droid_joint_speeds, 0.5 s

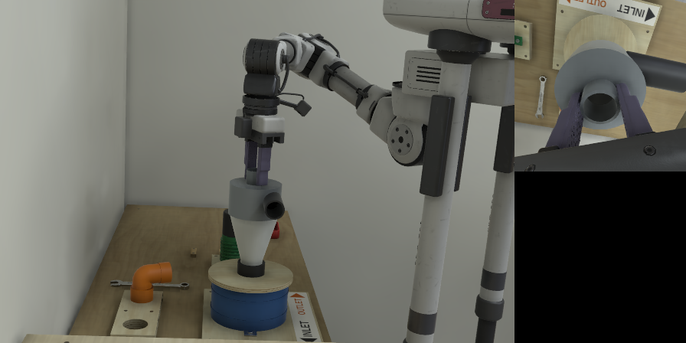R joints 15 110 -72 131 -64 90 50, 430 275 295, 1 0 -100, -93 36 -1, 37. Torso joints 651. Base. Camera -445 1317 613, 63 -75 -22, -76 -65 6

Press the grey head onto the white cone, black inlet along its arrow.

[-0.01, 0.01, 0.00, -0.01, 0.01, 0.01, 0.00, 0.56, 0.001, 0.000, 0.000, 0.000]
